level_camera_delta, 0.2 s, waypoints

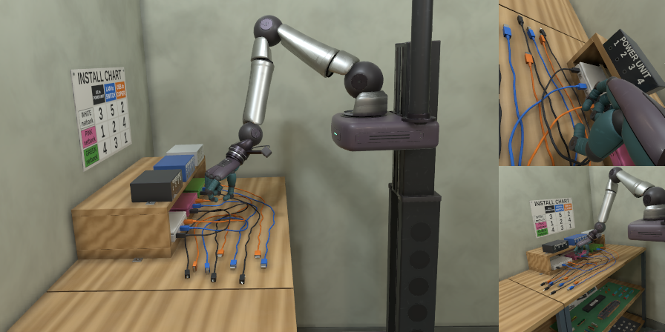R -108 410 1320, -16 98 -8, -69 -17 -70, 11, tips 18 28 106, 18 66 108, 6 43 74, -10 40 66, -21 39 60. Base. Camera 496, -1 22 97, 100 5 0

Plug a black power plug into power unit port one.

R500499429493516492501t501500500i500500500m500500500r500500500l500500499 B500500500
